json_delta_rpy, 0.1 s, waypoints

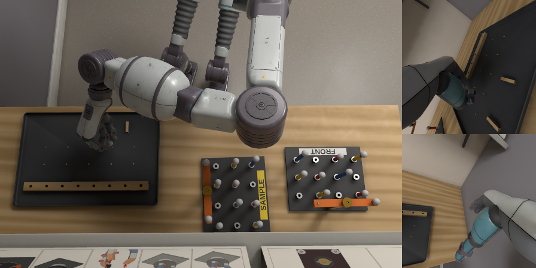R 735 -474 316, 0 0 -100, 98 -20 0, 119, tips 21 -14 152, 30 130 154, 6 130 155. L 669 -106 67, 21 38 -90, -96 28 -10, 3, tips 21 -40 153, 24 -73 154, 9 -54 86. Camera 854 236 1154, -26 -7 -96, -29 96 0

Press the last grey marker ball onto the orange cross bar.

{"right": {"position": {"x": -0.3, "y": 0.5, "z": -0.5}, "rotation": {"roll": -0.1, "pitch": 0.4, "yaw": 0.5}, "thumb": {"thumb_x": 0.0, "thumb_y": 0.1, "thumb_z": 0.0}, "index": {"index_x": 0.0, "index_y": -0.1, "index_z": 0.0}, "middle": {"middle_x": 0.0, "middle_y": -0.1, "middle_z": 0.0}}, "left": {"position": {"x": -2.2, "y": 38.1, "z": 62.9}, "rotation": {"roll": -0.1, "pitch": 0.6, "yaw": 0.6}, "grip": 0.00, "thumb": {"thumb_x": 1.0, "thumb_y": -7.4, "thumb_z": -2.0}, "index": {"index_x": 1.5, "index_y": 7.2, "index_z": -2.7}, "middle": {"middle_x": 0.0, "middle_y": -0.1, "middle_z": -4.6}}}
